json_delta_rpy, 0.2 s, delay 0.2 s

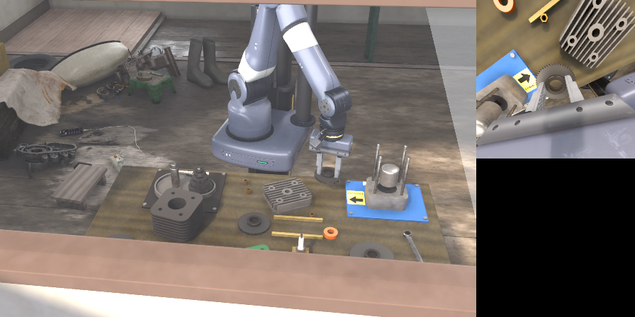R 256 317 85, 0 0 -100, 0 -100 0, 39. Base. Camera 1474 539 961, -76 -32 -56, -37 93 -2

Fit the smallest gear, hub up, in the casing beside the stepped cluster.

{"arm": {"position": {"x": 13.7, "y": -42.8, "z": 5.0}, "grip": 0.27}}
